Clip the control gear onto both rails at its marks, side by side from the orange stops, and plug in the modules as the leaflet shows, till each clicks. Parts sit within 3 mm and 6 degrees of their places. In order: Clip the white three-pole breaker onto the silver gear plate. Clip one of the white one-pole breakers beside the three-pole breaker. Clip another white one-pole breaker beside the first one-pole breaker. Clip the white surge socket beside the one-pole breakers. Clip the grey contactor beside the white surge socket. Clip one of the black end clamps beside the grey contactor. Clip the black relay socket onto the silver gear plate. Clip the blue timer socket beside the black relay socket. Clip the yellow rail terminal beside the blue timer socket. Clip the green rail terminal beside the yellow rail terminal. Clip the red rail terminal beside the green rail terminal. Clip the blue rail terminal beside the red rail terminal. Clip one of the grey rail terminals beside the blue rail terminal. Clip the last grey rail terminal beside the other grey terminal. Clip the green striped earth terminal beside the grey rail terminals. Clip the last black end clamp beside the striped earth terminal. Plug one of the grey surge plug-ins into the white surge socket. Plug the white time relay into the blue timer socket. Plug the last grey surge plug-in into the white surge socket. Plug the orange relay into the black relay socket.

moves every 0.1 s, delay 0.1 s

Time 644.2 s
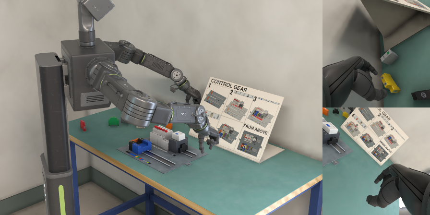C521 R543708683500600501571500571021t512516604i512562605m505537562r491534556l482533550e481640612 L542730855506598520405499532027t513488604i512433606m505463563r492466556l482467550e453653844

hold
L499503498500500499500
L498508496
L498513496
L498514497
L499510498500499500500
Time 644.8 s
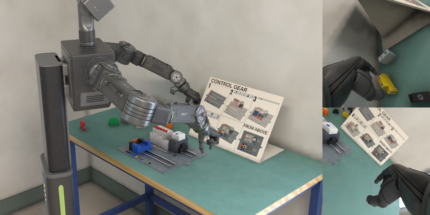C521 R543708683500600501571500571021t512516604i512562605m505537562r491534556l482533550e481640612 L542734854507598520405500532027t513488604i512433606m505463563r492466556l482467550e453655843

hold
hold
hold
hold
L499500500t500494500i500506500
Lt500488500i500512500
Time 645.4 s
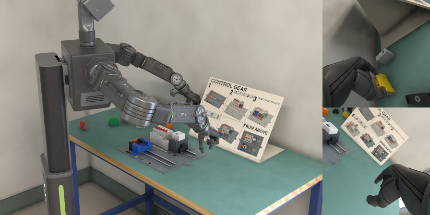C521 R543708683500600501571500571021t512516604i512562605m505537562r491534556l482533550e481640612 L542735854506598520405500531023t513485604i512437606m505463563r492466556l482467550e454656843

Lt500498500i500504500
L498498500t500493499i501508498m500500499r500500499l500500499
L498494500t501492499m500500497r500500498l500500498
L497486499t500491498i501509498r500500497
L494472498t501491498m500500497l501500498
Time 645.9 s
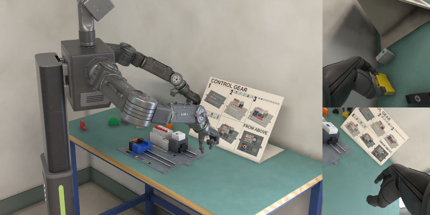C521 R543708683500600501571500571021t512516604i512562605m505537562r491534556l482533550e482640612 L542734854506598520405500531017t513482604i513441605m505463560r492466554l482467549e453655843

L488461497499499500500t500491498i501509498m500500497r500500498l501500498e485468516
L480453495498498500500i501508499r500500498e479459519
L472452493497497501500t500491498i501510498m500500497r500500498l500500498e472460520
L467463490496496501500t501489498i502512498r500500498l500500498e468468518
L465477489495496502500t501487498i502513497m500500498r500500498e467480515
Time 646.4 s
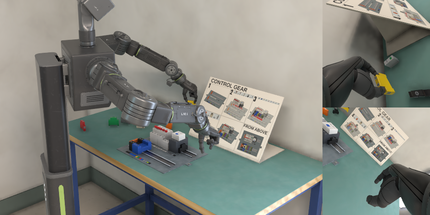C521 R543708683500600501571500571021t512516604i512562605m505537562r491534556l482533550e482640612 L535718852506598518404501528016t512481604i513441605m505463556r492467551l482467546e444640851

L469492490t502485497i502514496m500500498r500500498l500499498e475489510
L476500493497498501500t502483496i502516496m500500498r500499498
L486503495498499501500
L493502497t501486496i501513496m500499498l500499499
Lt501492498i501508498r499499499
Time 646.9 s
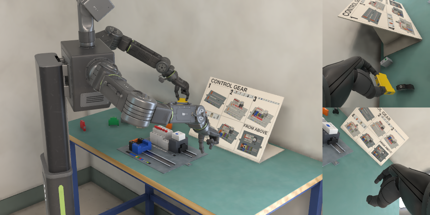C521 R543708683500600501571500571021t512516604i512562605m505537562r491534556l482533550e481640612 L526716849504599514403500526016t513481604i513441605m505463553r492466548l482466544e437637854

Lt501493498i501507498m500499500
Lt501493499m500500501r500499500
Lr500499500
B497500501
B489499504
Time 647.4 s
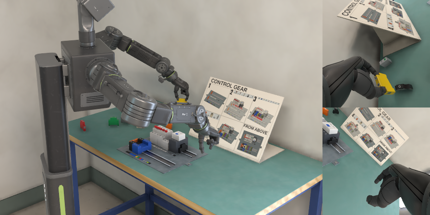C521 R543708683500600501571500571021t512516604i512562605m505537562r491534556l482533550e481640612 L526717849504599514403500525017t513482605i513441605m505462553r492464548l482465543e436637854

B478498509
B466497514
B455497518
B446496521
B440495524
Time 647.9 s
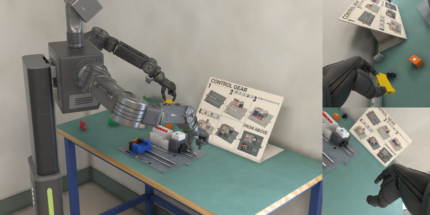C521 R527708682500600501567500574021t512516604i512562605m505537562r491534556l482533550e469640607 L501716847503599514402500520017t513482605i513441605m505462553r492464548l482465543e411637847

B435494526
B433493527
B433493527
B435494526
B439495524
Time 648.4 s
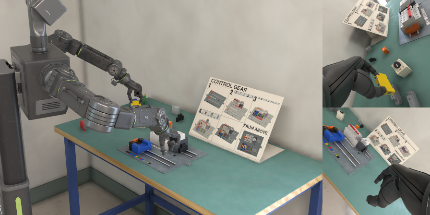C521 R497708677500600501559500581021t512516604i512562605m505537562r491534556l482533550e450640598 L454716839502599515400500510017t513482605i513441605m505462553r492464548l482465543e369637831

B446495522
B456496518
B466497514
B477498509
B489499505
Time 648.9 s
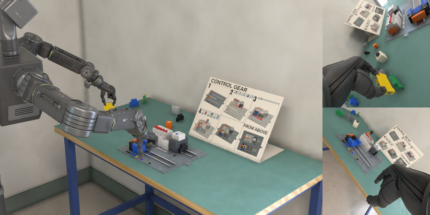C521 R483708674500600501554499584021t512516604i512562605m505537562r491534556l482533550e438640592 L431716833501599515400500505017t513482605i513441605m505462553r492464548l482465543e344638819

hold
hold
hold
hold
Li500506499m500500501
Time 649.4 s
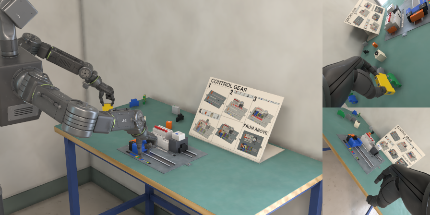C521 R483708674499600501554500584021t512516604i512562605m505537562r491534556l482533550e438640591 L431717833501599514400500505017t513482605i513441605m505462553r492464548l482465543e343637818

hold
hold
hold
hold
hold
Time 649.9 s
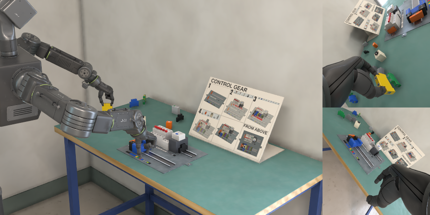C521 R483708674500600501554500584021t512516604i512562605m505537562r491534556l482533550e438640591 L431717833501599515400500505017t513481605i512441605m505462554r492464548l482465543e343637818

hold
L501495495500499500500
L505489489500497500500
L513480477500494500500
L520472466501491500500
